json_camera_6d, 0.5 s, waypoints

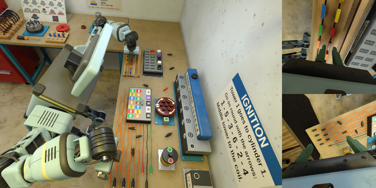R -119 258 599, -6 58 81, 17 -80 58, 110. L -76 -269 1231, -6 58 81, 100 6 3, 22. Base. Camera 912, 6 -58 -81
{"right": {"position": [-0.119, 0.258, 0.599], "rotation": [-0.983, -0.175, 0.050, 0.171, -0.795, 0.581], "gripper": 0.110}, "left": {"position": [-0.076, -0.269, 1.231], "rotation": [0.027, -0.813, 0.582, 0.998, 0.055, 0.031], "gripper": 0.022}, "base": [0.000, 0.000, 0.000]}

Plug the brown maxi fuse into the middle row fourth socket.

{"right": {"position": [-0.119, 0.259, 0.599], "rotation": [-0.983, -0.175, 0.050, 0.171, -0.795, 0.581], "gripper": 0.110}, "left": {"position": [-0.077, -0.256, 1.249], "rotation": [0.026, -0.813, 0.582, 0.998, 0.055, 0.032], "gripper": 0.022}, "base": [0.000, 0.000, 0.000]}
